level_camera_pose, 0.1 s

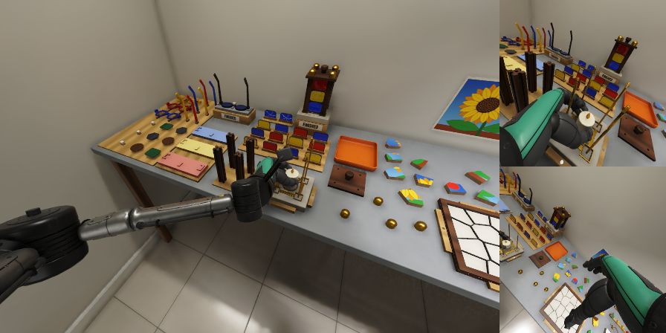R 410 43 188, 0 100 1, 16 -1 99, 96, tips 15 -12 123, 21 106 124, 4 106 125, -13 107 122, -28 104 102. L 101 391 382, 74 60 31, 37 2 -93, 31, tips 15 -24 124, 24 -70 125, 6 -70 125, -15 -113 110, -21 -41 53. Base. Head 9 33. Camera 461, -2 68 73, 100 3 0
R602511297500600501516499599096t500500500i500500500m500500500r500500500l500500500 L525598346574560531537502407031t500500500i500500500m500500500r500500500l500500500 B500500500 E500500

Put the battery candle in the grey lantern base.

L525600346574560531537502407016t501492499i499504500m500503499r500501500
